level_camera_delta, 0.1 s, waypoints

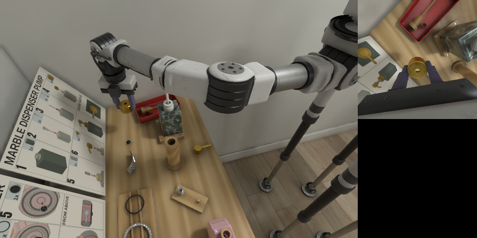R -220 493 529, 0 100 0, 99 0 -15, 44. Base. Camera 644, -4 74 68, 100 6 0

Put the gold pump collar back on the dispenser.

R531460499500498500490 B500500500
